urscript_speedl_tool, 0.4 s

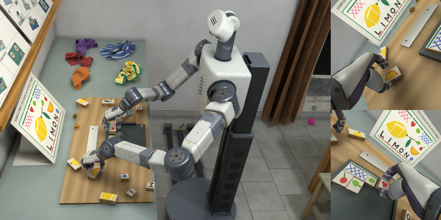R -186 1147 1324, 0 100 1, -100 0 -6, 31, tips 15 24 124, 24 70 126, 6 70 125, -10 43 56, -22 42 51. L -238 1172 1066, 0 100 0, 94 0 -35, 51, tips 15 -14 124, 24 -80 125, 7 -80 125, -10 -40 66, -21 -39 60. Base. Camera 2029, 4 61 79, 100 -7 0

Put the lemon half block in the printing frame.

speedl(in_tool([0.000, 0.003, 0.021, 0.02, 0.02, 0.00]), a=5) # right
rq_move(213) # right
set_thumb([0.000, 0.000, 0.000]) # right
set_index([0.000, 0.000, 0.000]) # right
set_middle([0.000, 0.000, 0.000]) # right
set_ring([0.000, 0.000, 0.000]) # right
set_little([0.000, 0.000, 0.000]) # right
speedl(in_tool([0.000, 0.000, 0.000, 0.00, 0.00, 0.00]), a=5) # left
rq_move(120) # left
set_thumb([0.000, 0.000, 0.000]) # left
set_index([0.000, 0.000, 0.000]) # left
set_middle([0.000, 0.000, 0.000]) # left
set_ring([0.000, 0.000, 0.000]) # left
set_little([0.000, 0.000, 0.000]) # left
set_base([0.000, 0.000, 0.000])
